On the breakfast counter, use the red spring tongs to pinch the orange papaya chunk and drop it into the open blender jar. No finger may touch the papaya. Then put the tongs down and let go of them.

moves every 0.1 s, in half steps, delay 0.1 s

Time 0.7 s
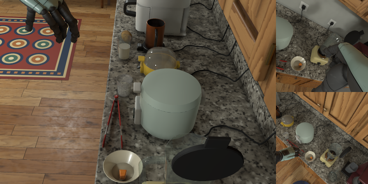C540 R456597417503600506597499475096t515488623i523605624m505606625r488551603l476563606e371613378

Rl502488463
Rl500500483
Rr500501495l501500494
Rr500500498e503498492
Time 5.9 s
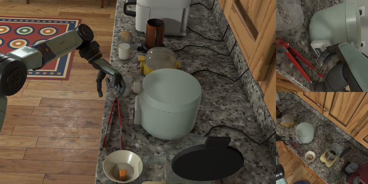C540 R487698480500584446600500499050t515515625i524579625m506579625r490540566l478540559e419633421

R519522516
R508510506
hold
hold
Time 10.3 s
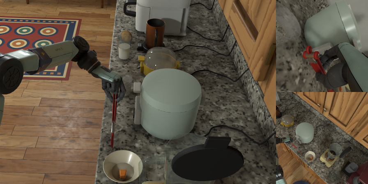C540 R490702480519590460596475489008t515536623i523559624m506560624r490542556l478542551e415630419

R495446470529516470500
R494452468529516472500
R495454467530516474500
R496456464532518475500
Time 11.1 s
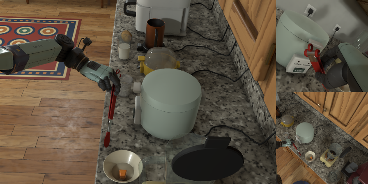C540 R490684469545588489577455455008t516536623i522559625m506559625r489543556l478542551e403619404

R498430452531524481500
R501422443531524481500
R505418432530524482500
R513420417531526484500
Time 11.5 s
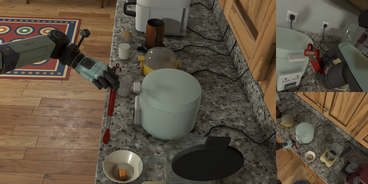C540 R490669459557582501561457433008t516536623i522559625m506559625r490543556l478542551e398614392

R520430404529526485500
R526444393529526488500
R530460384529526488500
R531472380531526489500t502528487
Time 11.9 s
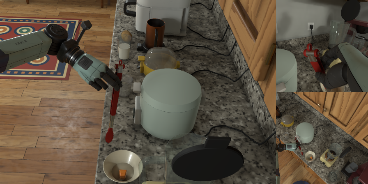C540 R493658444564576506547466419008t515536623i522559625m506559625r490543556l478542551e395612383

R531480380529528491500
R530486382530528492500
R528490389529528494500
R521494402527526495500
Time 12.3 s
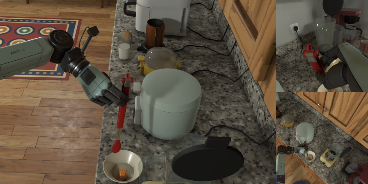C540 R500653419571570509528483406008t515536623i522559625m506559625r490543556l478542551e390610369

R516496423524524498500
R508498445520520499500
R506498461516514500500
R501498480510508499500
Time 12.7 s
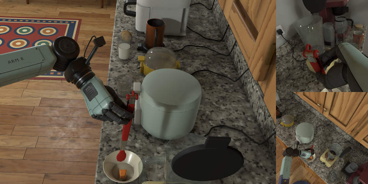C540 R503652405573567509514497401008t515536623i522559625m506559625r490543556l478542551e388610366

R501498492
hold
hold
R500502500t500521492i499486495m499489495
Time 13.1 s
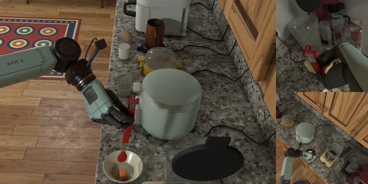C540 R503652404574567509512501401008t515536623i522559625m506559625r490543556l478542551e388610365

R500506500t499513496i500490497m500493497r500500499
R503512500t498509498i501493498m500495498
R503516500t499506498i500496498m500497498
R506520500t501506498i500499499m500498498
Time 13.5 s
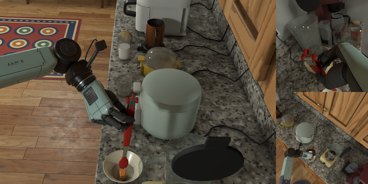C540 R504654404574567509512501401010t513533624i524557625m506560625r490543556l478542551e388610366

R506522500t503505499m500498499r500500501
R506522500t503506499i500499500r500499502l501499501
R503520500t503506499m499497499r500499503l501499502
R503514500r500499503l501499503
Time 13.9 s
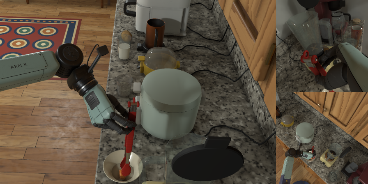C540 R505658404574567509512500401019t514528625i524561626m507563626r490542557l478541551e389610367

R502510499t501507498i499497499r500499503l500499503
Rm500497499r500499503l500499503
R500502500499500498500t501507499r500499503
Rl501499502
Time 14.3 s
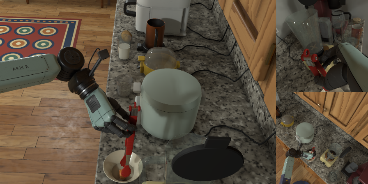C540 R505660404574567509512500401021t514527625i524562626m506564626r490541560l478540555e389610367

Rt501507499r500500502
hold
R498500501l500500501
R492500512
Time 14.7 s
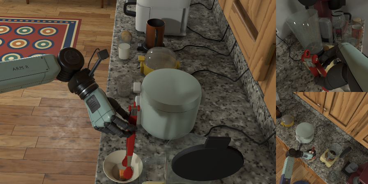C540 R505660404574567509512500401022t514526626i524562626m506564626r490541563l479539557e389610368

R484504524501502502500r500500501
R484516527
R490528519
R496532511
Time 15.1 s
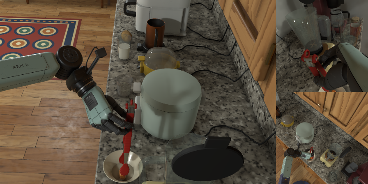C540 R502662408574567508511500401022t514526626i524562626m506564626r490541564l478539557e390610369

R497526505
R498518504
R498512504
R498512504
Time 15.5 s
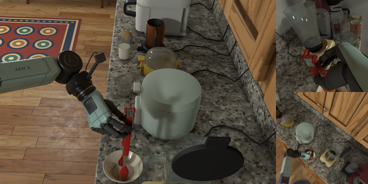C540 R502666409574567508511500401022t514526626i524562626m506564626r490541564l478539557e390610370

R498510504
R500508503
hold
hold
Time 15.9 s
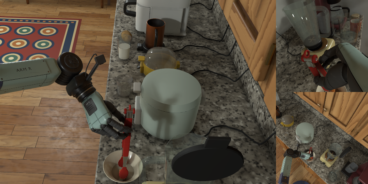C540 R502668409574567508511500401022t514526626i524562626m506564626r490541564l478539557e391611371

hold
Rt502510497
R500500497t503516496i499494499m500494498r500500499
Rt503522494i499492498m500491497r500500497l501501498
R502500496t503523493i498489497m500489496
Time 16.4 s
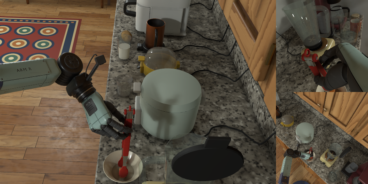C540 R502668409574567508511500401017t515530625i524561626m506563626r490541563l479539557e391611371

R500502497i498489496r500500497l501501498
R500502497m499490495r500500497l500500498
Rl500500498
R500502500
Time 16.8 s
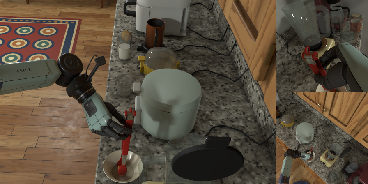C540 R502668408574567508511500401016t515531625i524561626m507562626r490541560l479540554e391611371

Rm499491496r500501497l500501498
hold
R500500500
R500496500r499501499l500501498
R500478500
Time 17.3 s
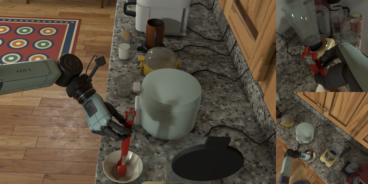C540 R502669408574567508511500401016t515531625i524561626m506562626r490542557l478541552e391611371

R502452499
R505422493
R508402485499500498500
R513390475499500496500
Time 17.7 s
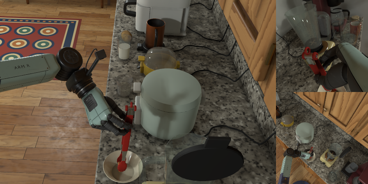C540 R502661408574567508511500401016t515531625i524561626m506562626r490542556l478542551e390610369

R519386467500500494500
R524386461502500493500
R527388458502500493500
R526388457499500493500
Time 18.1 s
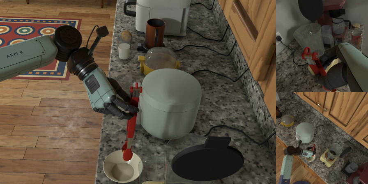C540 R506640403575565509511500401016t515531625i524561626m506562626r489542556l478542551e388610366

R524388458499500493500
R524388458499500493500
R526388459502500493500
R526388459502500493500
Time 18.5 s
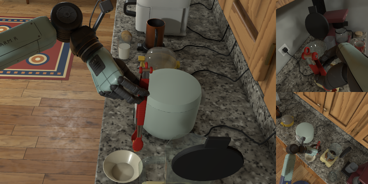C540 R511619395578562509511500401016t515531625i524561626m506562626r489542556l478542551e388610366

R526386459501500492500
R523386462499500493500
R521386463499500493500
R524390461500500494500
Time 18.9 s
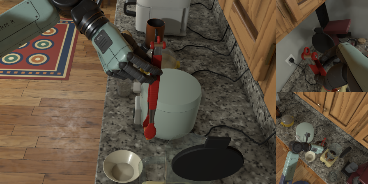C540 R516595386580559509511500401016t515531625i524561626m506562626r489542556l478542551e394611374

R535398454500500494500
R553428439e576514532
R568462423
R578500416500500500500
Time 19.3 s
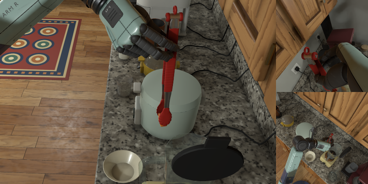C540 R522580379582557509511500401016t515531625i524561626m506562626r489542556l478542551e403612380

R576530429500500503500
R563566454499500508500
R547590475498500513500
R536596493498500513500
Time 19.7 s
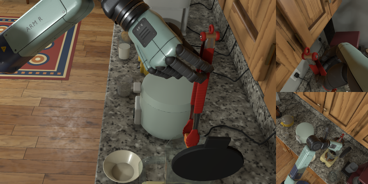C540 R537586365579560509511500401016t515531625i524561626m506562626r489542556l478542551e414615380

R529588496498500513500
R523572499499500511500
R517556498499502508500
R508532501
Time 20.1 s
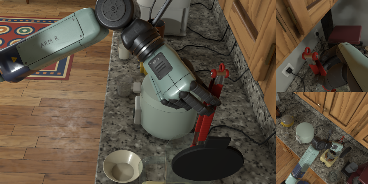C540 R542602364574566509512500401016t515531625i524561626m506562626r489542556l478542551e414615381

hold
hold
hold
hold
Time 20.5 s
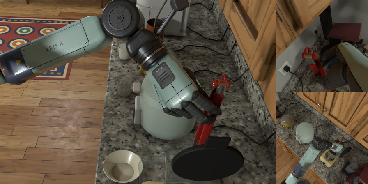C540 R542605364574567508511500401016t515531625i524561626m506562626r489542556l478542551e413615381

hold
hold
hold
hold
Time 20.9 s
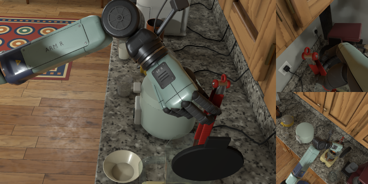C540 R542605364574567508511500401016t515531625i524561626m506562626r489542556l478542551e413615381

hold
hold
hold
hold
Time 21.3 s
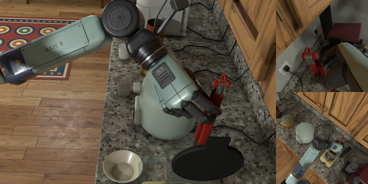C540 R542605364574567508511500401016t515531625i524561626m506562626r489542556l478542551e413615381

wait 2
Rt502516495i498491497m500493497r500501499
Rt502513497i499492498m501495498
Rt502511497i499493498m501496498
Rt502509498i499494498m500496499r500500501l500500501
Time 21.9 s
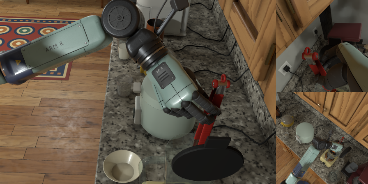C540 R542605364574567508511500401017t515530625i523561626m506562626r490543556l478542550e413615381

Rt502508498i499495498m500497499l501499502
Rr500499502
Rt501507498i500495499r500499502l501499502
Ri500496499r500499503l501499502
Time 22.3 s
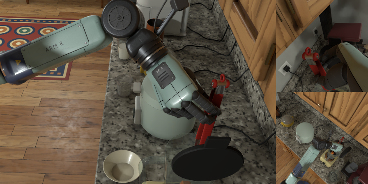C540 R542605364574567508511500401018t515529625i523561626m507563626r490542557l478541552e413615381

Rm499497499l500499502
Rt501508499r500500502l500499502
R500496500t502511497i499494498m499496498r500500502l500500502
R494476500500500497500t503522493i498489496m500491496r500500501
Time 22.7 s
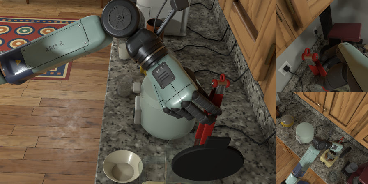C540 R542605364574567508511500401020t515528625i524562626m506564626r490542560l478540555e414615381

R487452498502500493500t504534486i497484494m499485493r500500499l501501499
R476422497501498489500t505537483i497481492m499483492r500501497l501501498
R472402498501498486500t505530486i497482493
R466392506501500483500r500501497l500501498
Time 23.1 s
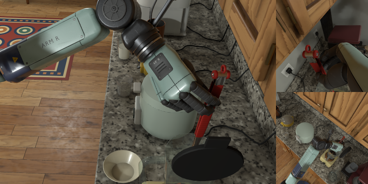C540 R541598364576564509511500401008t515536623i524559625m506560624r490542560l479541554e414615380

R459400520500500484500l500500498
R451434553499498490500r500501498l500501498
R444470585495494497500
R440496608494494500500
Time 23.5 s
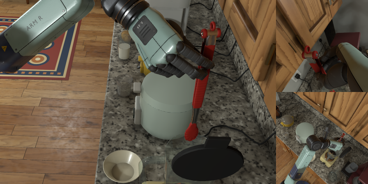C540 R533580368582557509512499401008t515536623i524558625m506559624r490543557l478541552e414615381

R439506610493494501500
R444524607491492502500
R452544600488490505500
R459566593487488506500
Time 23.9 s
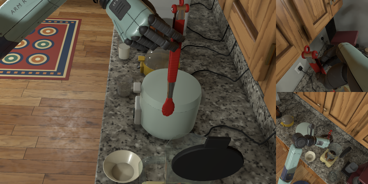C540 R521581390581558510517494402008t515536623i524558625m506559624r490543557l478542551e401612382

R465582585485486507500
R469590580484486506500
R469592580484486506500
R470592581484486506500
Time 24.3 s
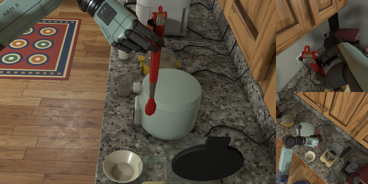C540 R514597406578562511525485404008t515536623i524558625m506559624r490543557l478542551e394611376

R470592581485486507500
R470592581484484509500
R469592580482484507500
R470592579484486506500i496482492r500500499
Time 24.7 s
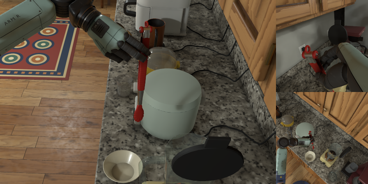C540 R508614421574566511535476409008t515536623i524558625m506559624r490543557l478542551e392611375

R471592580484486506500
R470592581484486506500
R470592581484486506500
R469594580482486507500m500489495
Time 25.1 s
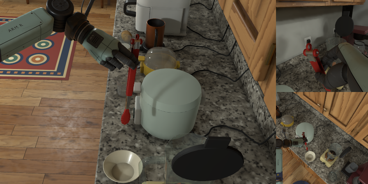C540 R503632436571570510544468416008t516536623i520559625m506558624r490543556l478542551e393611379

R472594577482484507500
R473598573481482509500e514508535
R478602566481482509500
R480608560478482508500t503530486
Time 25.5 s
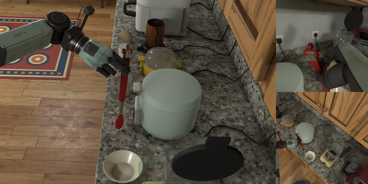C540 R497650451567574509553461425008t516536624i520559625m507557624r490543556l478542551e395613387

R482610558478480508500
R480612554477478510500
R484610548475478511500
R485594544471476512500t502530486
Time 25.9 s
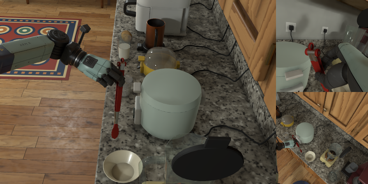C540 R494668460562578507563455437008t516535624i520559625m507557624r490543556l478542551e396614393

R491574545469474516500
R496554541469476519500
R500544540467478520500
R501538538469478522500
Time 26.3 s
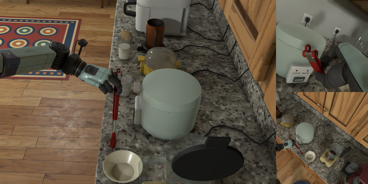C540 R492684469553585499577451459008t515535624i520558625m507558624r490543556l478542551e399618402

R503540537469480522500
R503540534468482525500
R502544533468482525500t502527488i500483493m498490495
R504544529470484526500t501522491i501486494m499493496
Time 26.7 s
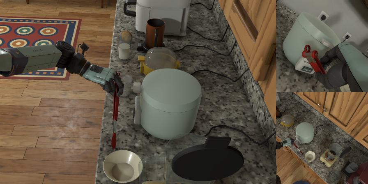C540 R492691475543590488587456477008t515535624i520558625m507558624r490543556l478542551e402620407

R502546527470486526500t500521492i500487495m499493497
R504548526468488527500
R502550524468488527500t501524490i498486494m499490496
R503552521467490529500t503527488i498485493m499489494
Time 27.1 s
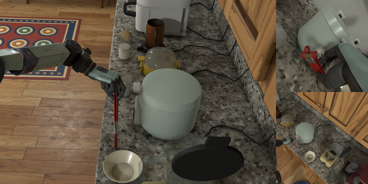C540 R492700479529592472595468494009t514535624i523558625m506559625r490543556l478542551e407625414

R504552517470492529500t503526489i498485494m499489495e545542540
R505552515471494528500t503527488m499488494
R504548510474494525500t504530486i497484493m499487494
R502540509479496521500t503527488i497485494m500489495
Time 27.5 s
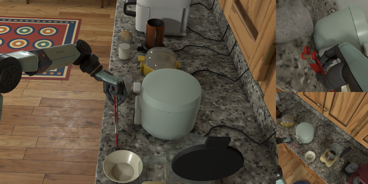C540 R492709482514588455599486503008t514535623i524558625m506559624r490543556l478542551e415633422

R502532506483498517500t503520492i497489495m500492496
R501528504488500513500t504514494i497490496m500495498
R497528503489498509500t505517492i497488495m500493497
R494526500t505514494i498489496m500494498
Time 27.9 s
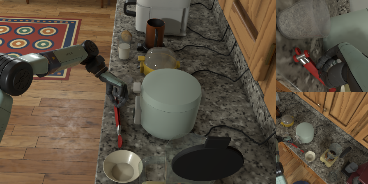C540 R493713483505583445600498506000t513546620i523556624m506554622r490543556l478542551e420639427

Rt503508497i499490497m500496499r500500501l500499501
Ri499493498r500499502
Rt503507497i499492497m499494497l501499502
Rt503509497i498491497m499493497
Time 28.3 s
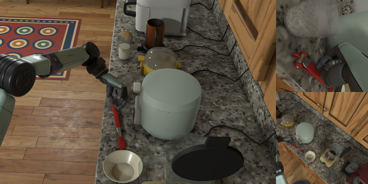C540 R492716483504582442600500507000t514548620i524554624m506554623r490542558l479541553e420640428

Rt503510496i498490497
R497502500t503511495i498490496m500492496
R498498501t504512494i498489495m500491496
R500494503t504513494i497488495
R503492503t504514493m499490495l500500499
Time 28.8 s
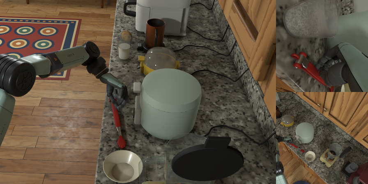C540 R492715483504582442600500507000t514549620i524553624m506554623r490542558l479541553e421640428

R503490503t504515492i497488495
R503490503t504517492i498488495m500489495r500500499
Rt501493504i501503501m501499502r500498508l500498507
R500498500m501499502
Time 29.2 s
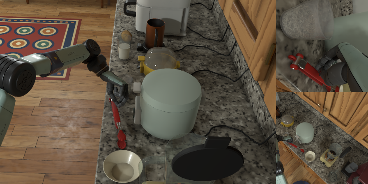C540 R493713484504582442600500507000t515549620i524552624m506553624r490542558l479541552e421640428

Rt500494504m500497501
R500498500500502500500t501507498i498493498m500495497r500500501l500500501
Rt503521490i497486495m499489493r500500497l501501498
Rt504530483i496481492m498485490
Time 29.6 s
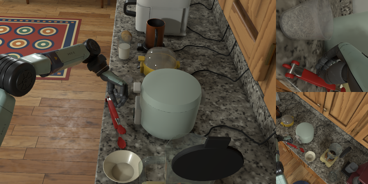C540 R493713484503582442600501506000t516545623i524553625m507552625r490540565l478539559e421640428

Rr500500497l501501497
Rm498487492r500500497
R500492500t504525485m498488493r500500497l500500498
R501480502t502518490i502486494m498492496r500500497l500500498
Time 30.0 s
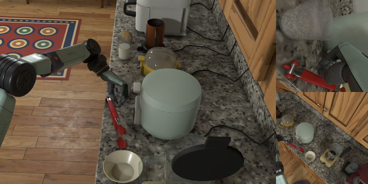C540 R493713484503582442600501506000t515547622i519555626m507550623r490540561l479540555e421640428

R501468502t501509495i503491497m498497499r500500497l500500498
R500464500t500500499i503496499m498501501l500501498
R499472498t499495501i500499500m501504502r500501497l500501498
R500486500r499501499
